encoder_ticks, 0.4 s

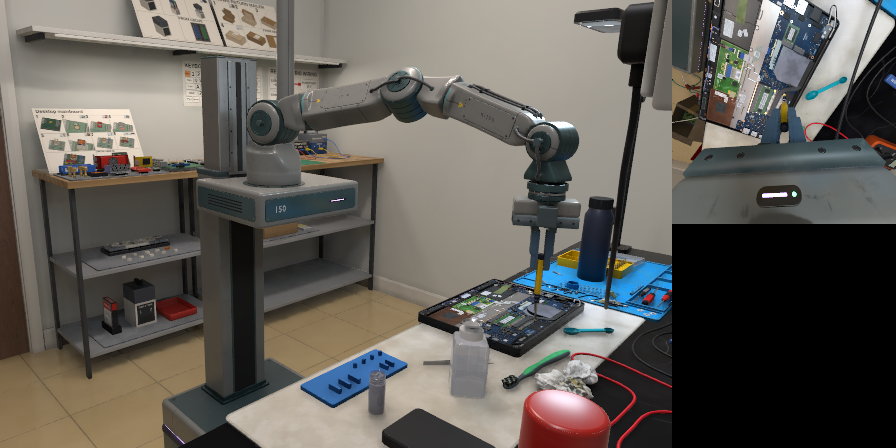R joints -18 74 -37 42 38 71 53, 769 72 130, 2 1 -100, 87 50 2, 10. Torso joints 560. Base. Camera 1150 -848 409, -69 69 -23, 70 71 2
1848,2894,1626,2523,2482,2857,2648,10,560,0,0,2048

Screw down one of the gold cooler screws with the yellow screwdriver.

1841,2920,1567,2494,2543,2882,3213,0,560,0,0,2048
